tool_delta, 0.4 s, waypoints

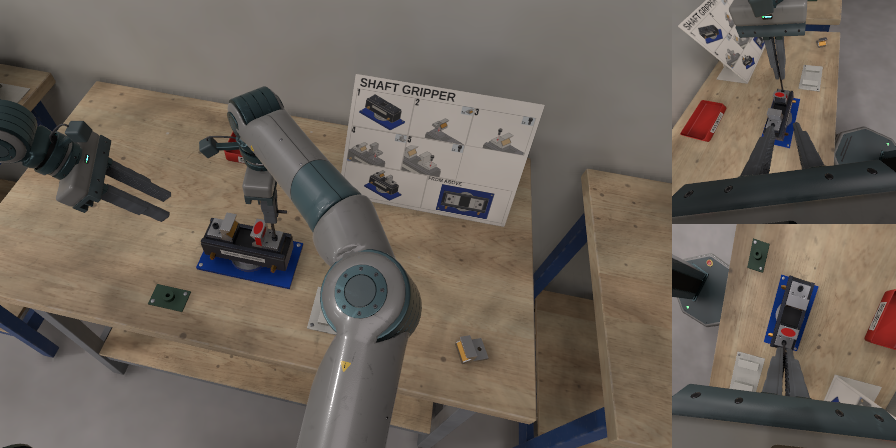R -105 745 521, 0 100 0, 8 0 100, 5. L -299 689 499, 62 78 9, 14 0 -99, 35. Base. Camera 941, 2 83 56, 100 -3 0

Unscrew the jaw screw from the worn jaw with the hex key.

R500500506500500511495 B500500500
